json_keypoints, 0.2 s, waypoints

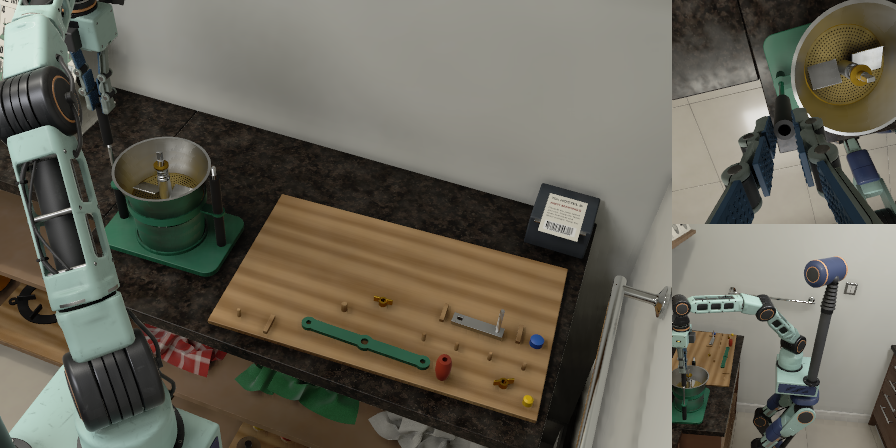R 515 344 1126, -1 -2 -100, 4 -100 2, 18. Base. Camera -432 -477 2013, 66 25 -71, 38 -92 2
{"arm": {"points": [516.3, 346.7, 1245.6, 514.5, 363.1, 1125.2, 516.0, 325.0, 1126.1]}, "base": [0.0, 0.0, 0.000]}

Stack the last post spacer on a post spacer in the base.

{"arm": {"points": [515.6, 346.3, 1208.5, 515.0, 354.1, 1088.3, 515.8, 333.7, 1088.7]}, "base": [-0.1, 0.2, 0.000]}
